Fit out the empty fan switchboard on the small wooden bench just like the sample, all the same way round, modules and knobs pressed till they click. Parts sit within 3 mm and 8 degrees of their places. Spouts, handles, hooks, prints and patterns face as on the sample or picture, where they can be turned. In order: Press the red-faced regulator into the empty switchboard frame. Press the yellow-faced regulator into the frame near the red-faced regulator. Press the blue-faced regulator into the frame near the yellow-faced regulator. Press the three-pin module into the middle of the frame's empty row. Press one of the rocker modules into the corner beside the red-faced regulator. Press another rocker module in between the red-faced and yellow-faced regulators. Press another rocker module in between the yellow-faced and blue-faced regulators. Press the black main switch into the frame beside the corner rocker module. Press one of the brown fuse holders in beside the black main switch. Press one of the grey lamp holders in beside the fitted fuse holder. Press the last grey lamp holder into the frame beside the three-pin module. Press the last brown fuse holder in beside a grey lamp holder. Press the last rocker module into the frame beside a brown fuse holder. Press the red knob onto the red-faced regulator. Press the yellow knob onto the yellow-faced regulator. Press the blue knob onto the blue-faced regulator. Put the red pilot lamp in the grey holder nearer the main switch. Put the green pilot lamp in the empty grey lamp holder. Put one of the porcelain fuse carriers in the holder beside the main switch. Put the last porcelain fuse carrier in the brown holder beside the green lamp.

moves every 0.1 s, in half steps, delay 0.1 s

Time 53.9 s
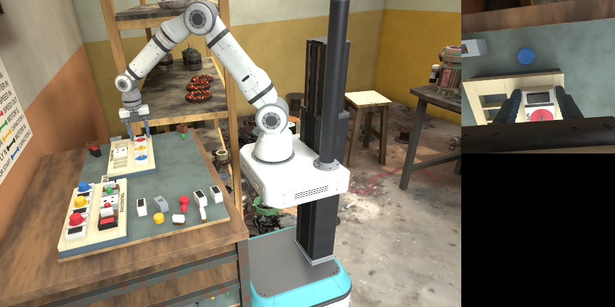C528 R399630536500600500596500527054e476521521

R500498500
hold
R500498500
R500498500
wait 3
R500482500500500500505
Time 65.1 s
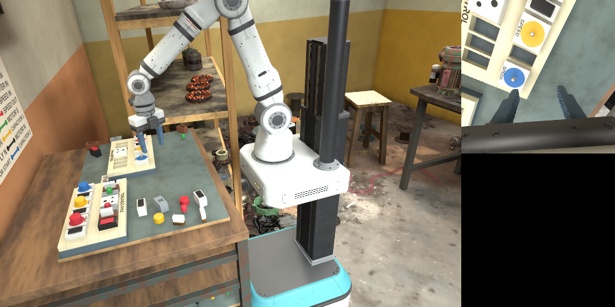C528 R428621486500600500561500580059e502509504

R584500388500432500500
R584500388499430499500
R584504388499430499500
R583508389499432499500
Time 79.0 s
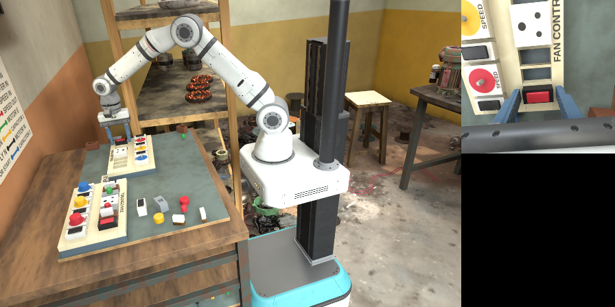C528 R381629528501600500404500473054e465530518

R476460506501504501500
R451468515500506500500
R417484524500510500500
R392496533500514500500
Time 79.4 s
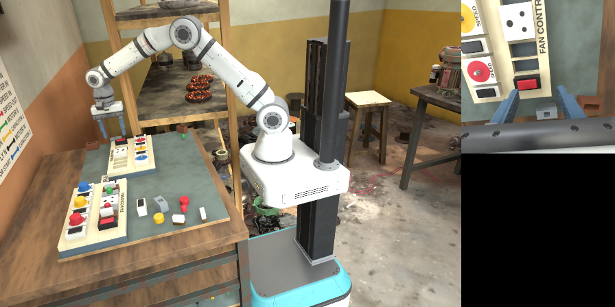C528 R372622531500600500403500478059e460535520

R389504533500516500500
R398508531500514500500
R417512524501512501500
R438516518501510501500
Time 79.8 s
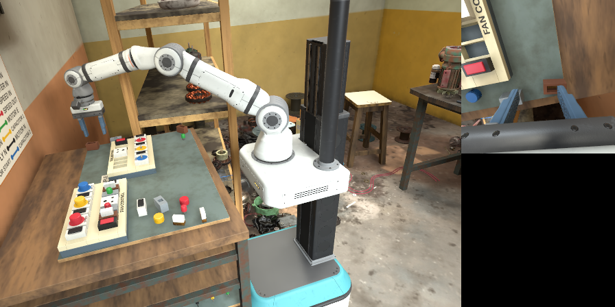C528 R351623537501600500401501487059e443559523

R461514511
hold
hold
hold
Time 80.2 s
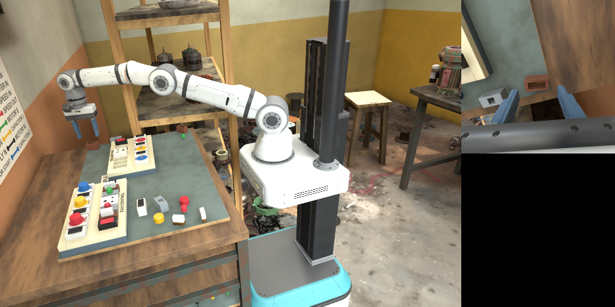C528 R346625538500600500401500490059e438569524

R500500500
R500508500
R503518500
R504528499
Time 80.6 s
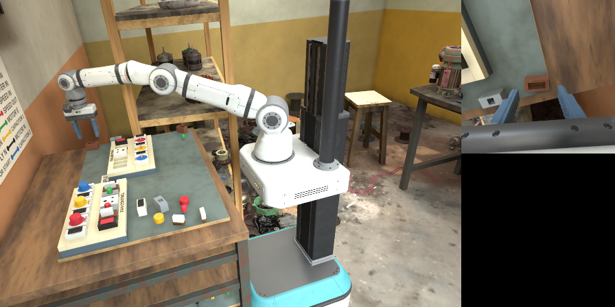C528 R346627538500600500401500490059e438569524

R503536500
R501534499
R500528500
R500518500499498501476
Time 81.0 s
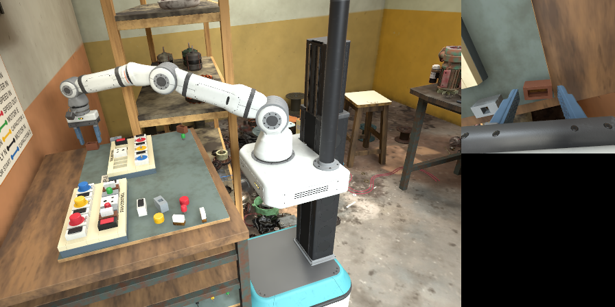C528 R347634538500600500401500490059e438568524

R501510501
R501502501500500500500
hold
hold
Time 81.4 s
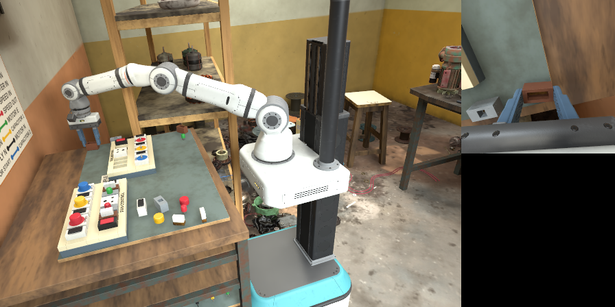C528 R347635538500600500401500489045e439568524

hold
hold
R500500500
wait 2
R515484492500498500500
R533462483500496500500
R565430470500492500500
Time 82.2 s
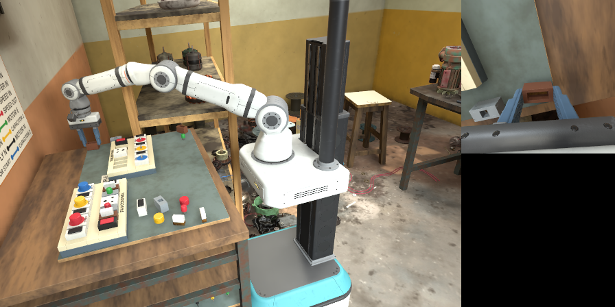C528 R350632536500600500401500488045e441562523

R592418459500488500500
R611432450500486500500
R617460447499486499500
R604484454499488499500
